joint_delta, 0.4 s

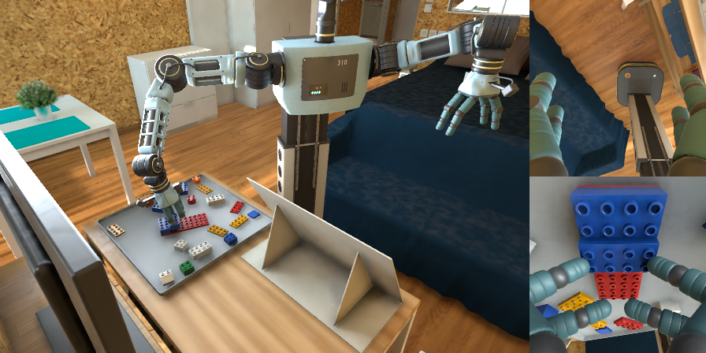R joints 61 100 -107 86 -62 54 -38, 236 -553 41, -4 27 -96, -99 -13 1, 47, tips 19 -31 114, 19 32 116, -19 13 105, -19 -13 105. L joints 118 42 -103 86 -70 98 -47, 509 214 393, 0 0 -100, 0 -100 0, 112, tips 19 66 131, 19 -66 131, -19 -66 131, -19 66 131. Torso joints 772. Base. Camera 1164 -471 733, -83 19 -52, 23 97 -2

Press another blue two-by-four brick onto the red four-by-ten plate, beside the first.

R498497498497501495499485t500508496i500485490m500506504r500494504 B500500500
